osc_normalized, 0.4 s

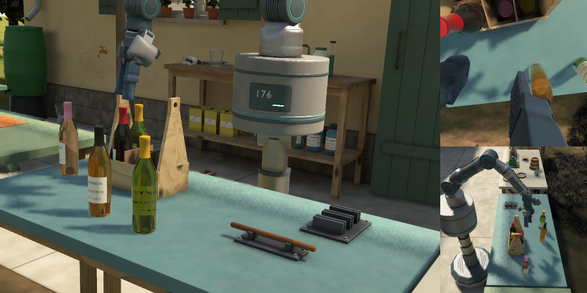R 593 -315 298, 11 -12 -99, 71 71 0, 52. Base. Camera 1917 373 514, -93 -29 -23, -30 95 4

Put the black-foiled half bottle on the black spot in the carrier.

[0.529, 0.077, -0.100, -0.082, -0.106, 0.427, -0.15, 0.000, 0.000, 0.000]
